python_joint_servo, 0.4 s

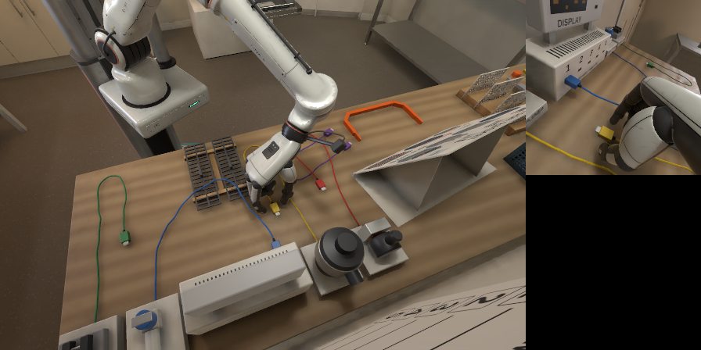R joints -15 41 85 -64 86 124, 689 2 23, 23 -9 -97, -37 -93 0, 23, tips 21 35 176, 22 98 178, 9 62 105, -14 57 94, -30 55 84. Torso joints 506. Base. Camera 878 -240 604, -39 41 -82, 72 69 0
arm.servo_j([-0.254, 0.711, 1.479, -1.120, 1.510, 2.159])
arm.gripper.move(0.023)
arm.move_thumb(0.021, 0.035, 0.176)
arm.move_index(0.022, 0.098, 0.178)
arm.move_middle(0.009, 0.062, 0.105)
arm.move_ring(-0.014, 0.057, 0.094)
arm.move_little(-0.030, 0.055, 0.084)
torso.move(0.506)
base.move(0.000, 0.000, 0.000)

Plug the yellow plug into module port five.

arm.servo_j([-0.256, 0.714, 1.480, -1.123, 1.505, 2.162])
arm.gripper.move(0.019)
arm.move_thumb(0.021, 0.039, 0.176)
arm.move_index(0.021, 0.094, 0.178)
arm.move_ring(-0.014, 0.058, 0.094)
arm.move_little(-0.030, 0.056, 0.084)
